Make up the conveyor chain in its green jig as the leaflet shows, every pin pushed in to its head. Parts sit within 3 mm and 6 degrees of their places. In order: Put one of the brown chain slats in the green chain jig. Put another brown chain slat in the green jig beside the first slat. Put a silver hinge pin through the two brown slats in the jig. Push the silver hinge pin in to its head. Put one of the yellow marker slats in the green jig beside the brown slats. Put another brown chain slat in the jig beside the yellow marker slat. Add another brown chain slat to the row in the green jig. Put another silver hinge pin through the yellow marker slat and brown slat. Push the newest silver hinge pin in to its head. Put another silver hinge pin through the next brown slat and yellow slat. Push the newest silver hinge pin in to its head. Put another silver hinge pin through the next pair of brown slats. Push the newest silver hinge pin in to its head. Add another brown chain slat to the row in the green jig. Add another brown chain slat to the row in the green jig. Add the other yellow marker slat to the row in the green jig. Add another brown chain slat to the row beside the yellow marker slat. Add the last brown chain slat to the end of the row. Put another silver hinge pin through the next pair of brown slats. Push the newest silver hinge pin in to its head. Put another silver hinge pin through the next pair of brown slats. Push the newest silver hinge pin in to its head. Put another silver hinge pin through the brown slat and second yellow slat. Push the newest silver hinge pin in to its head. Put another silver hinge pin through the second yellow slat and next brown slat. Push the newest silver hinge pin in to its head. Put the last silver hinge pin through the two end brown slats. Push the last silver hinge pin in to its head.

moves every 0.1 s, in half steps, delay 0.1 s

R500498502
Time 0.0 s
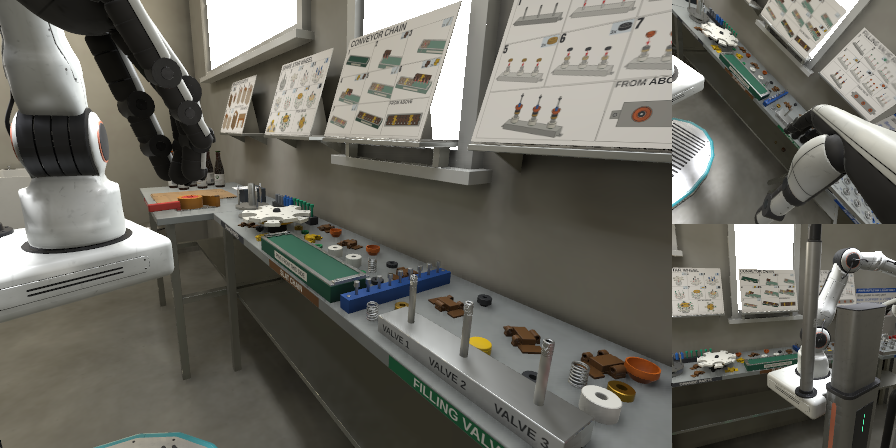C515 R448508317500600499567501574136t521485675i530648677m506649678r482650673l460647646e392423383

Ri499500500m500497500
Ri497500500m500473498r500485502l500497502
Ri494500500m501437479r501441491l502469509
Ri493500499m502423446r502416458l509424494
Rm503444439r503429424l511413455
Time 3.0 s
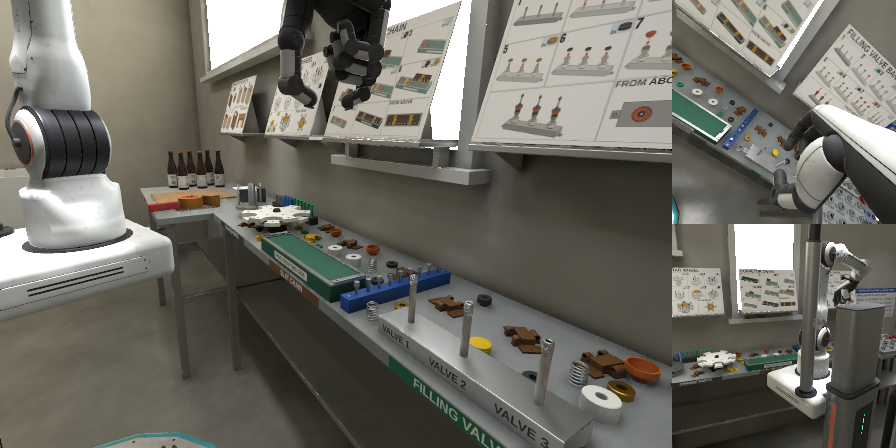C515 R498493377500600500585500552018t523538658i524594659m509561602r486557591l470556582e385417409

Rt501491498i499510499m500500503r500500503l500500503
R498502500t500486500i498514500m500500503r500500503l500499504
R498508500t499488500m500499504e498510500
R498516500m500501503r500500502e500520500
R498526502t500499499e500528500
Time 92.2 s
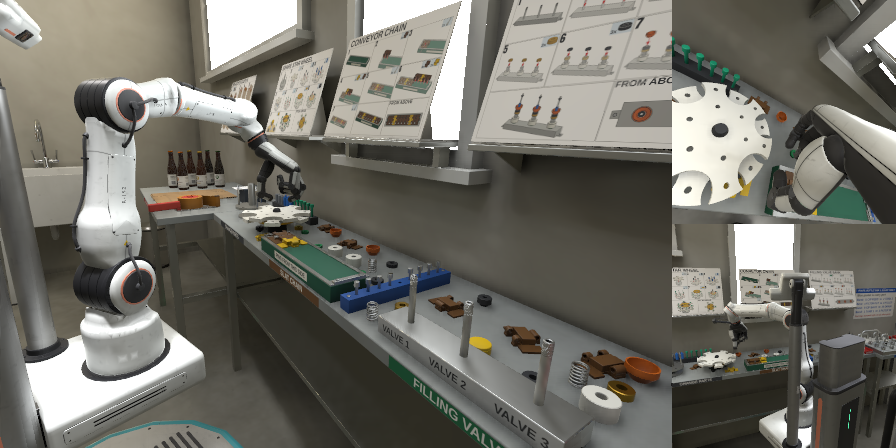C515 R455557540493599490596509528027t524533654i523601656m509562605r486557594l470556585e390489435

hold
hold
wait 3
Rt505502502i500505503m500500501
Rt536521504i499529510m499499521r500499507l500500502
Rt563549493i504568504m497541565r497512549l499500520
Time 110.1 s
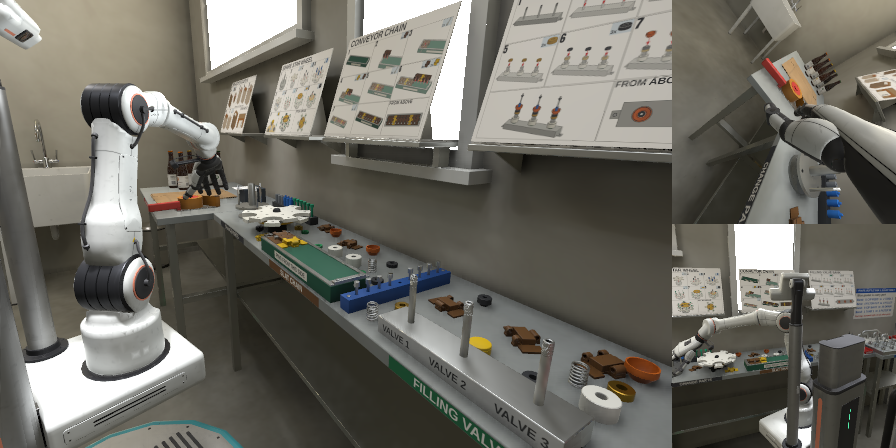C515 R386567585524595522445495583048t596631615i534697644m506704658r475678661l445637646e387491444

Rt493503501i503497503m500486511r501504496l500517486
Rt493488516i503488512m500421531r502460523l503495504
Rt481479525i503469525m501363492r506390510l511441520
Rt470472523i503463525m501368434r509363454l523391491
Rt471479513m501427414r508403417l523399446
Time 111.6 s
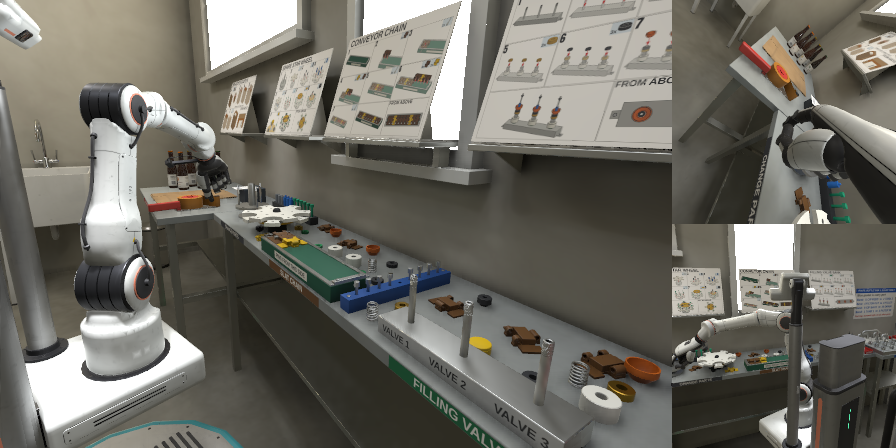C515 R389568586523596515469492595000t547611634i541656672m508557591r486553583l469553577e387491444

R516502501503542506500
R516504501505542505500
R517506503505544505500
R519506503507546505500
R519506503509552503500
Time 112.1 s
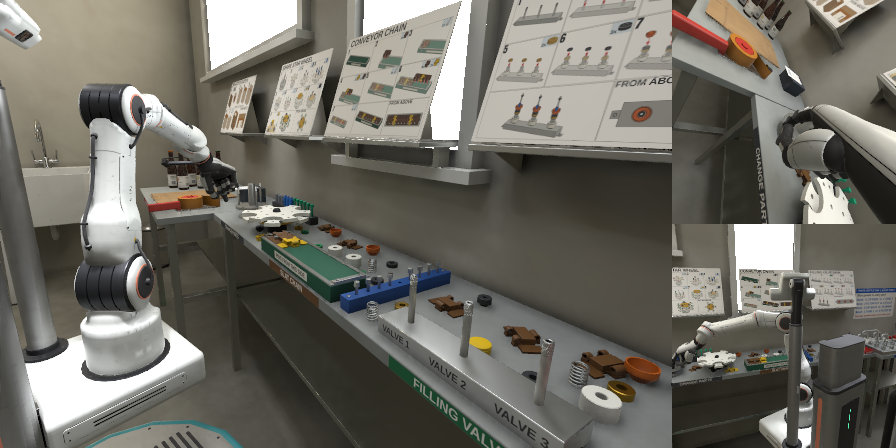C515 R393570587521597509510488599000t547611634i541656672m508557591r486554583l469553577e385491445

R519508503509558505500
R519512507513562504500
R520514509514566501500
R516518509514568500500
R515522514516568497500
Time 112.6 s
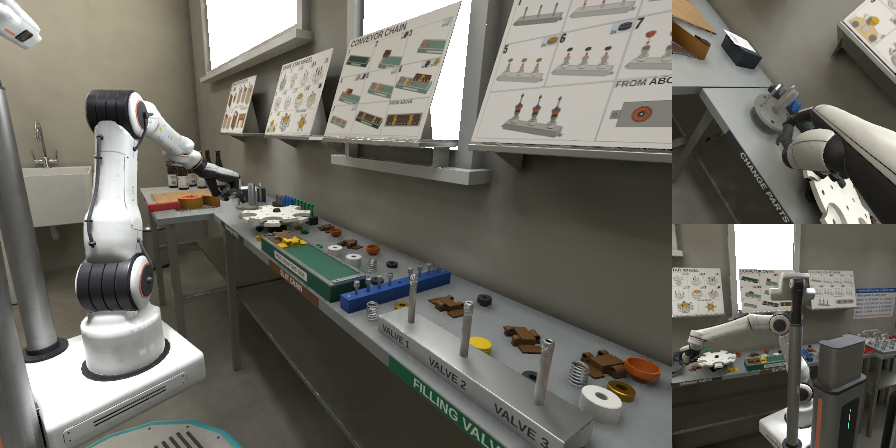C515 R399573588520598509562480576000t547611634i541656672m508557591r486554583l469553577e383493452

R511528518515568493500
R508534521513566492500
R505540526513564492500
R503540528512560490500
R500536524508550490500
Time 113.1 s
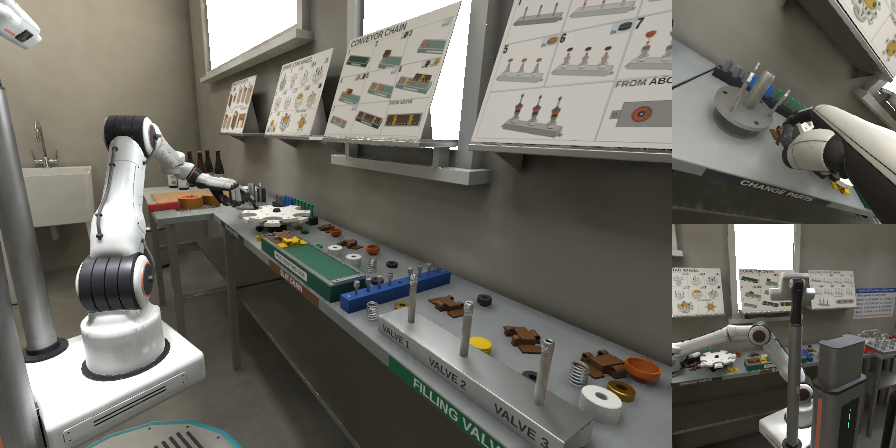C515 R402582594530595508592470523000t547611634i541656672m508557591r486554583l469553577e375505475

R500532520505540491500
R500522514503528493500
R499516508501518496500
R498504502502510498500
hold
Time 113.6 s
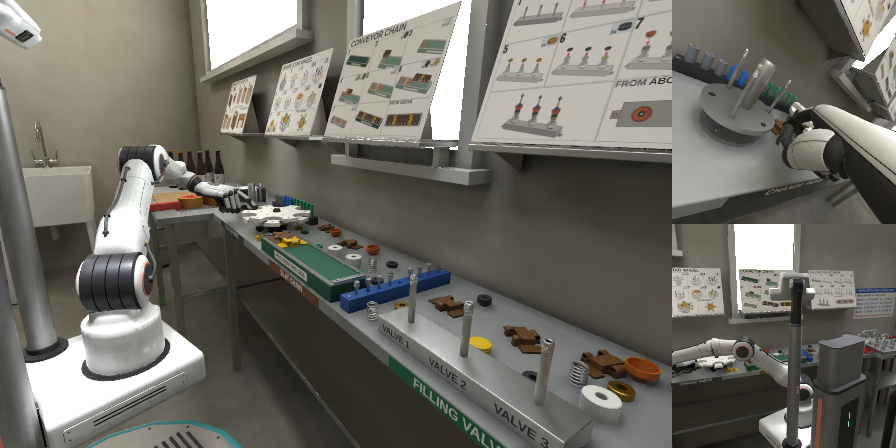C515 R402588599537593502593463495000t547611634i541656672m508557591r486554583l469553577e370523494

R500498498
hold
R504498497
R514500498
R524504500
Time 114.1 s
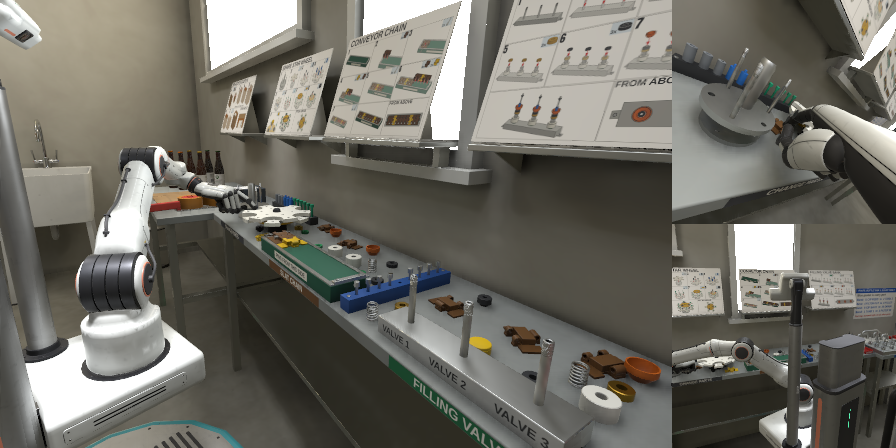C515 R402588599537593502593463494000t547611634i541656672m508557591r486554583l469553577e370525494

R530506499
R530504499
R528504499
R528504499
R524508498
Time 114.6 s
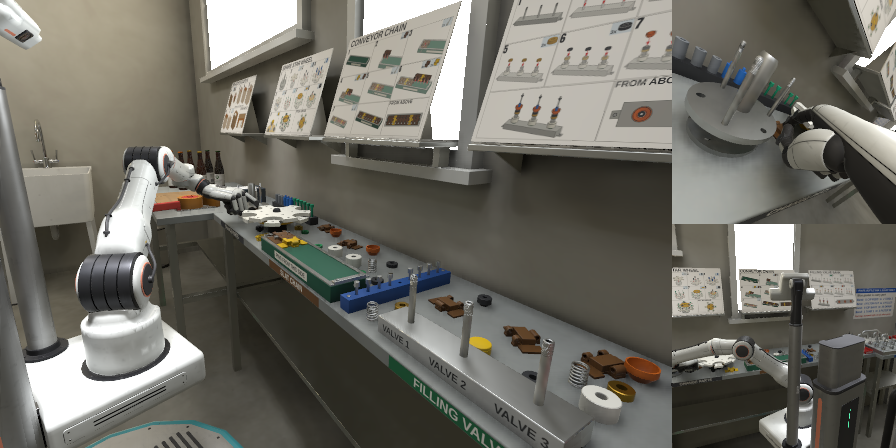C515 R410591599537593502593463494000t547611634i541656672m508557591r486554583l469553577e373524494

R518510497
R510506498
hold
Ri500499500
hold
Ri500498501
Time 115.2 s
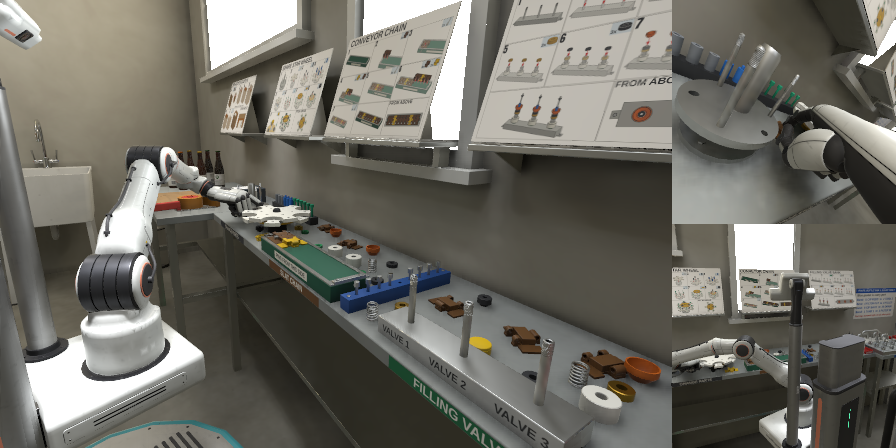C515 R414592599537593502593463494000t547611634i541657672m508557591r486554583l469553577e375524495

R497500496i500498501
R493502495
R491502495
R489500494i500497501
R484500493i500496501
R482500491
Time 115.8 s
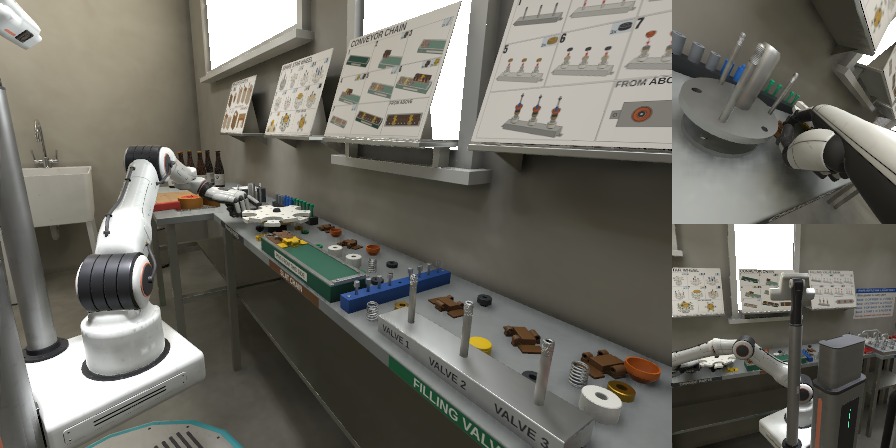C515 R411593599537593502593463494000t547611634i541658672m508557591r486554583l469553577e374524494

R480500491
R481500493i499496502
R481500493
R482500491
R482500491
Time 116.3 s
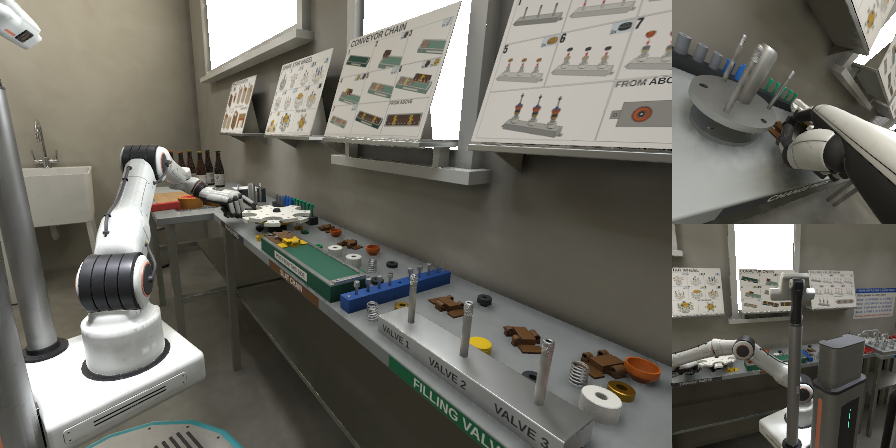C515 R406593597537593502593463494000t547611634i541657672m508557591r486554583l469553577e372523494

R484500493
R489500496i499496502
hold
Ri499495501
Ri499496501
R499502496i499496501
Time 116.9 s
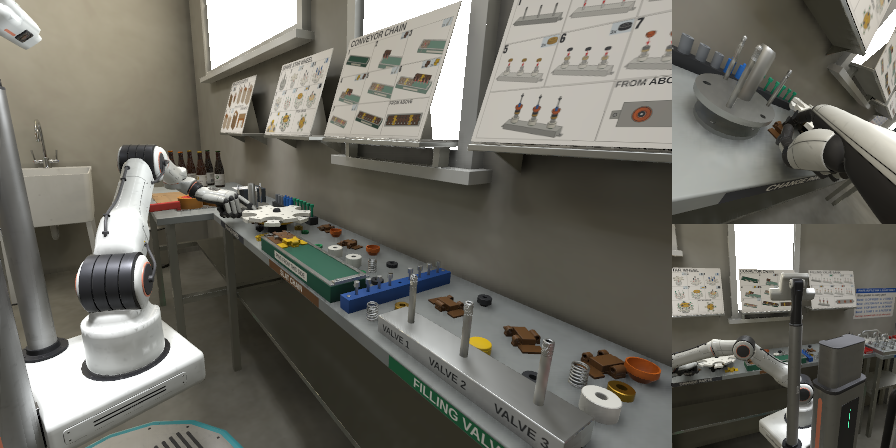C515 R404592597538593502593463494000t547611634i541656672m508557591r486554583l469553577e371523493

R491502495
R481502493
R474500492
R472500493
R473502495
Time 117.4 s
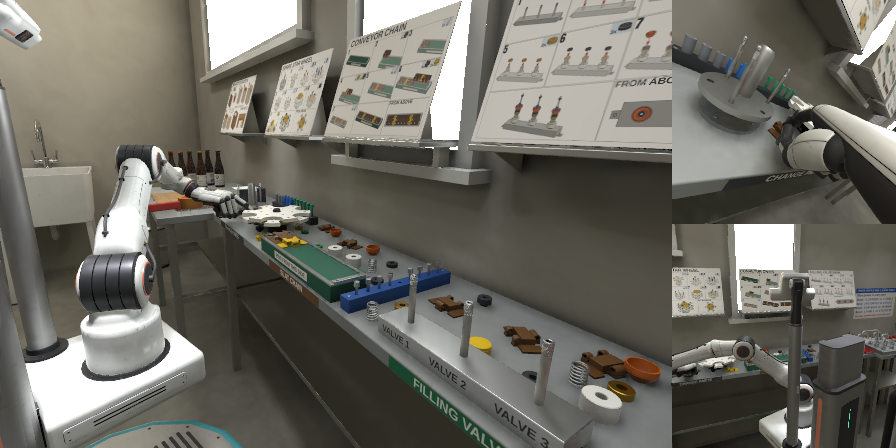C515 R399592596538593502593463494000t547611634i540656672m508557591r486554583l469553577e369523493

R475502494
R474502492i500496501
R474502492
R473500497
R471500499i500496502
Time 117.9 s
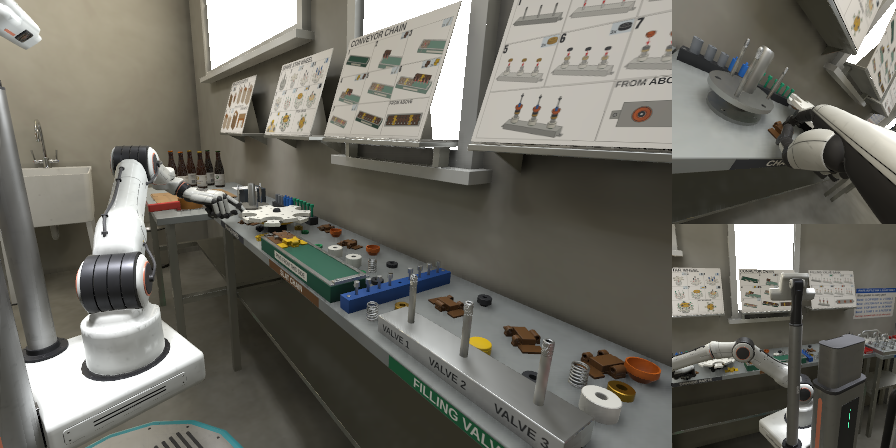C515 R392592594538593502593463494000t547611634i541656672m508557591r486554583l469553577e366523492

R469502499
R469502499
R469502499
R469500499
R471500499
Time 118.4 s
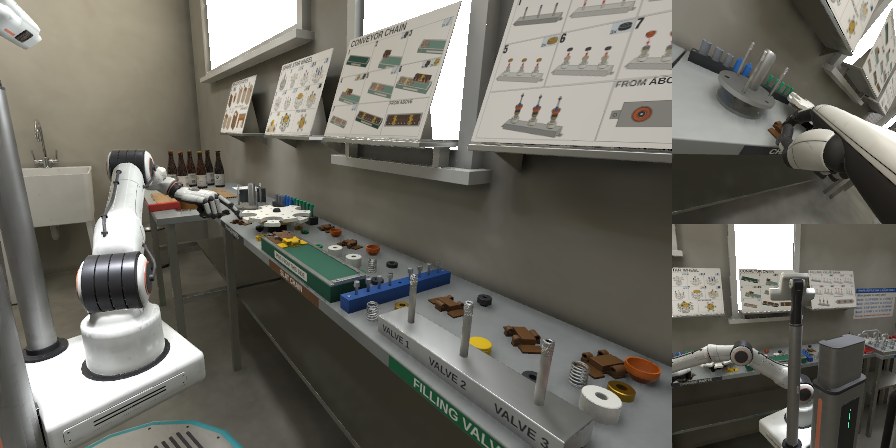C515 R384593595538593502592462494000t547611634i541656672m508557591r486554583l469553577e363526494

R476502500
R486502499
hold
hold
hold
R502484498
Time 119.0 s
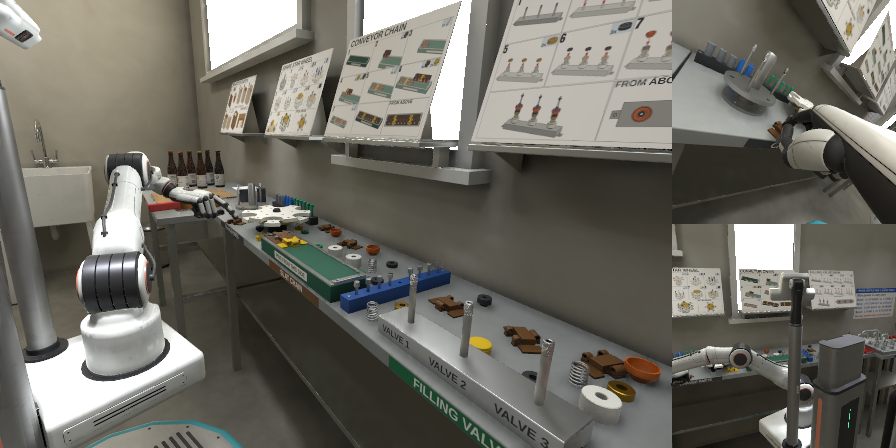C515 R380592595538593502592462494000t547611634i541656672m508557591r486554583l469553577e360529494

R502468498499498504500
R499454494499490504500i500499500
R494448491497478505500i500503499
R489434484495464505500
R486420480493454505500i500503499
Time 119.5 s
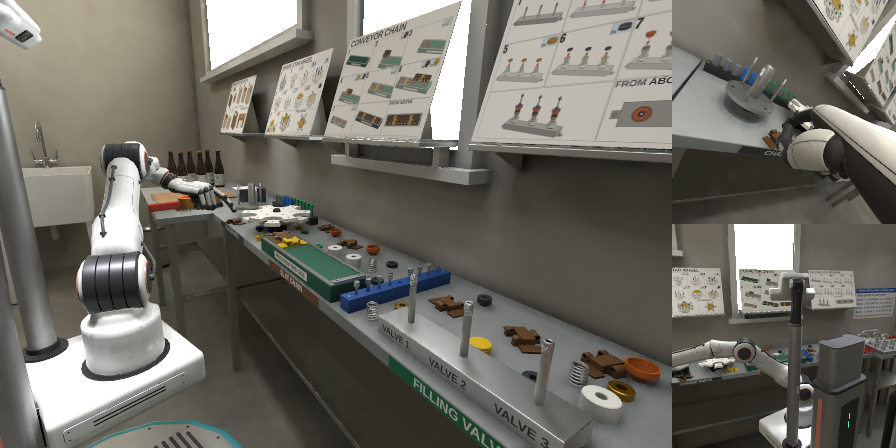C515 R379583594535594504594465506000t547611634i541654673m508557591r486554583l469553577e362522490

R484414477491446506500
R482416477489438506500
R486426478489436506500
R490436479489434504500
R495454483488434502500
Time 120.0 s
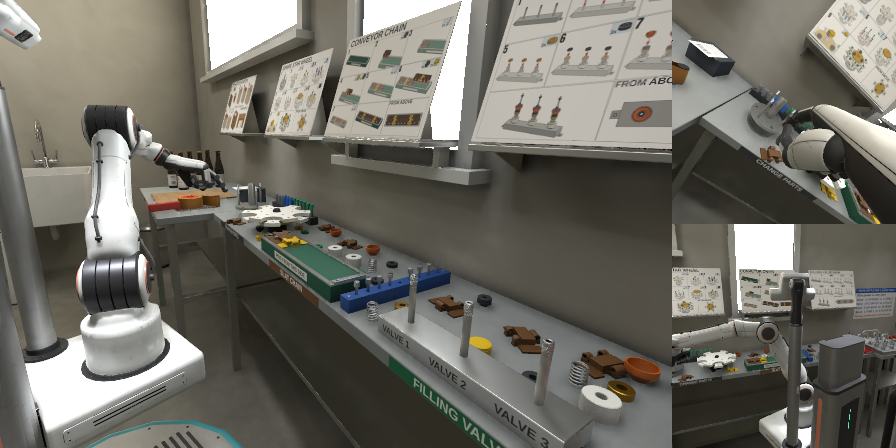C515 R374562589527596510577472557000t547611634i541656672m508557591r486554583l469553577e370500465

R498468486488434500500
R502490489487434498500
R507508493487434498500
R511526496489434496500
R516538499491436495500
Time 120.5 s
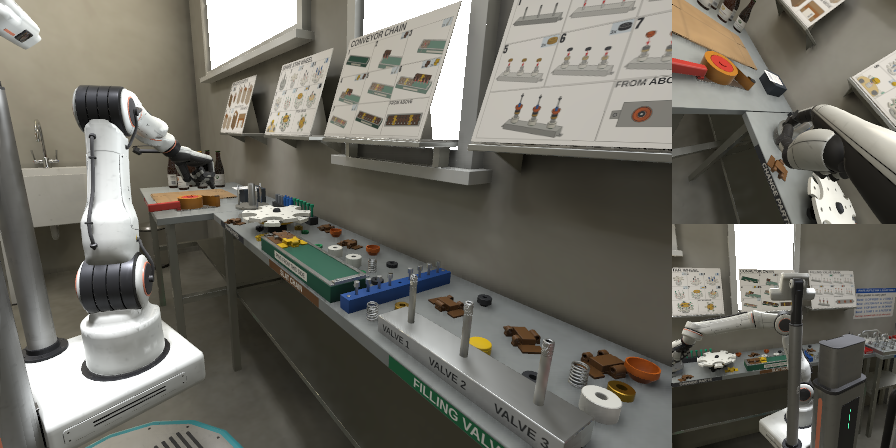C515 R374559587522597512528482594000t547611634i541656672m508557591r486554583l469553577e380492447

R516546501493444495500
R516546501495450495500
R514544501495458497500
R514538501497466496500
R513530502500474498500
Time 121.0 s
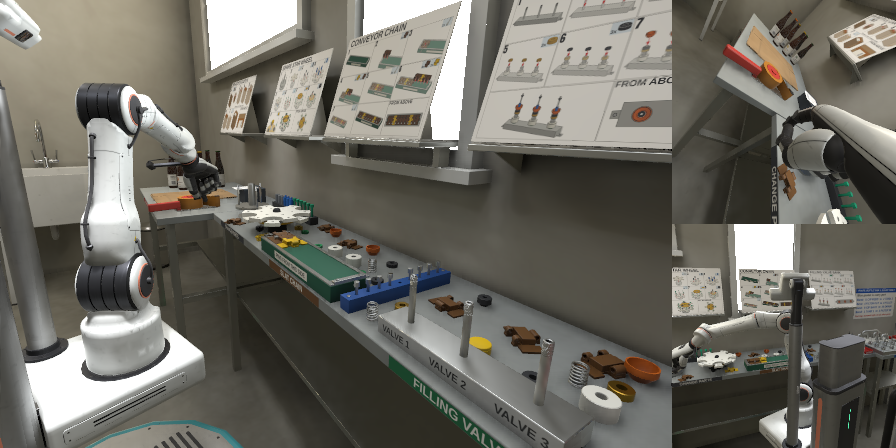C515 R377571587522596516481488597000t547611634i541656672m508557591r486554583l469553577e384491444

R508520501500484498500
R506510499500492500500
hold
hold
hold
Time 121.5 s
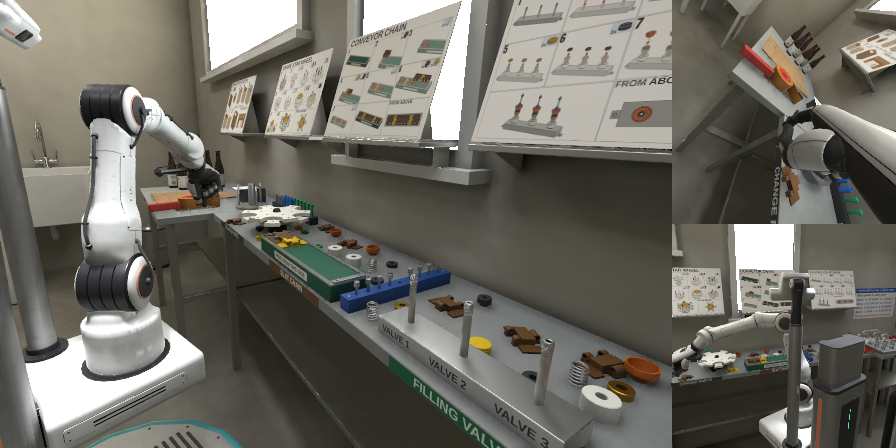C515 R379575588521596518470489595000t547611634i541656672m508557591r486554583l469553577e385491445

Rt500499502i499500500
Rt499481521i495498502m500500502r500500501
Rt492448540i489495503m500502507r500500502l501500501
Rt484408542i485493503m501501508r500502507l501501504
Rt482405524i488493503m501503511
Rt483432505i492496502m501504509r500501505l501500503
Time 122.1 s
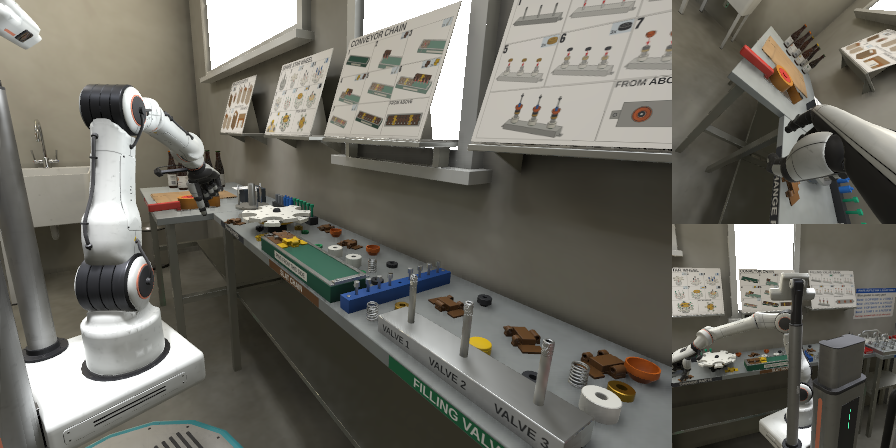C515 R379575588521596518470489595040t536543679i527651675m508558598r486554588l469554580e385491445

Rt489462495i496499501l501500502
Rt493480495r500501502
Rt497489497l501501502
Rt499499500i500498501r499502503l500502503
Rt500508501i500487502
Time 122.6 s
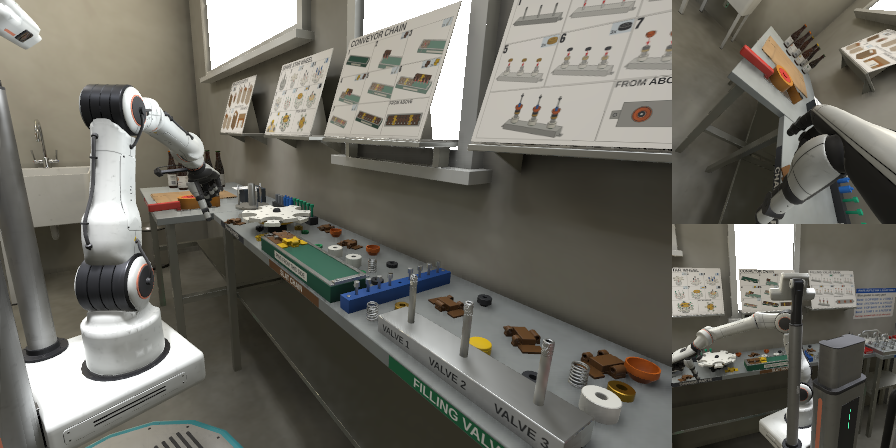C515 R379575588521596518470489595098t521485676i522648676m509562606r486556592l470554583e385491445

Rt500512501i500481502l500501501
Rt500512500
Rt500510500i500490500
Rt500511500i500489500
Rt500512500i500488500
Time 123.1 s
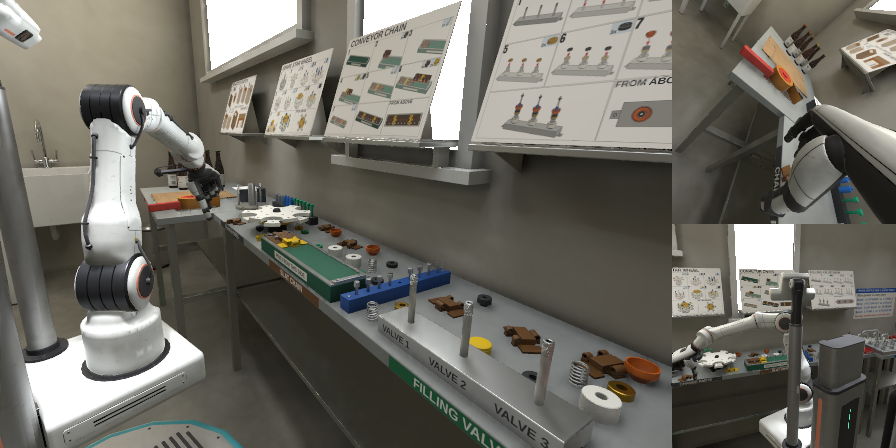C515 R379575588521596518470489595071t522502677i522627678m509562606r486557594l470556585e385491445

Rt500511500i500489500
Rt500510500i500488492
Rt500509499i500488486
Rt500509494i502488479
Rt500510487i500497491
